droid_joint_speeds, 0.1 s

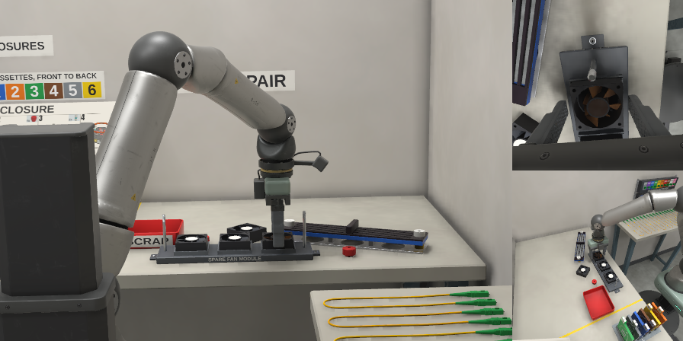R joints 39 24 4 94 -2 61 -124, 464 -308 41, 0 0 -100, -100 0 0, 76. Torso joints 343. Camera -1164 -250 501, 98 -1 -20, -2 -100 -2

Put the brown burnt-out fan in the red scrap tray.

[0.00, 0.01, 0.00, 0.00, 0.00, -0.01, 0.00, 0.31, 0.000]
